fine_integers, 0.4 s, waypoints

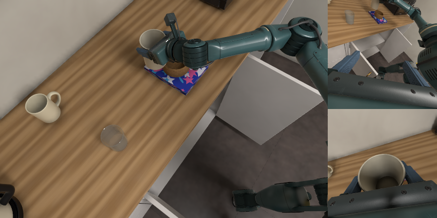R 493 -658 1086, 54 -71 -46, -79 -61 2, 84. L 439 92 1197, -19 -84 -51, -97 9 21, 110. Camera 485 -162 1625, -1 -42 -91, -99 13 -5
49277,-65782,108579,21080,-10221,12703,8376,43943,9158,119711,15630,-15180,6470,11000

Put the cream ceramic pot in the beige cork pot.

40940,-68464,106467,19850,-11763,11861,7600,43934,9189,119709,15635,-15182,6477,11000
